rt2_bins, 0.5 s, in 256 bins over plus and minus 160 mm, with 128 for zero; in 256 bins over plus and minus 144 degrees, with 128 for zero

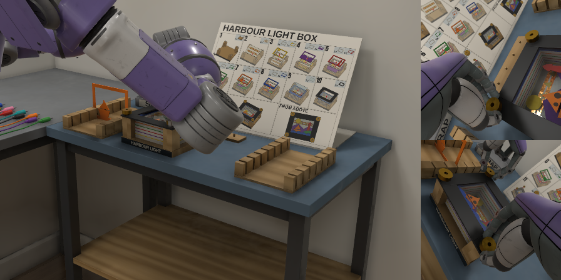R 476 -74 90, 0 -1 -100, 85 53 -1, 17, tips 15 31 124, 23 64 125, 6 62 124, -10 40 61. L 595 74 92, 0 0 -100, -80 60 0, 17, tips 14 -31 124, 24 -64 126, 6 -63 125, -10 -40 62. Base. Camera -519 -898 503, 77 55 -34, 59 -81 2

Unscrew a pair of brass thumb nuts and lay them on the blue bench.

0 128 128 128 128 128 177 249 127 125 129 129 129 128 128 128 128 128 129 126 128 128 128 128 128 177 250 128 131 129 128 128 128 128 127 128 128 128 127 128 128 128
